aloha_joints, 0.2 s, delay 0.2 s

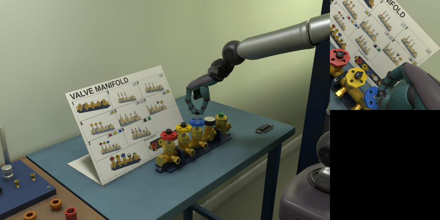R joints 13 2 21 109 7 33 -12, 502 89 161, 0 0 -100, 96 26 0, 11, tips 16 31 124, 24 57 125, 7 57 125, -10 42 56, -22 41 51. Torso joints 604. Base. Camera -217 966 632, 65 -65 -38, -71 -70 -1
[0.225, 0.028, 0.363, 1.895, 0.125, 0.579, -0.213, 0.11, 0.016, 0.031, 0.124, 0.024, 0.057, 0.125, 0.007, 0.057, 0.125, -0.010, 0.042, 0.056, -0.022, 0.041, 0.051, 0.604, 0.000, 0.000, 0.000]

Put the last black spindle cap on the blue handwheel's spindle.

[0.219, 0.042, 0.367, 1.913, 0.110, 0.546, -0.197, 0.00, 0.016, 0.040, 0.122, 0.023, 0.053, 0.124, 0.006, 0.053, 0.124, -0.011, 0.043, 0.056, -0.021, 0.040, 0.051, 0.604, 0.000, 0.000, 0.000]
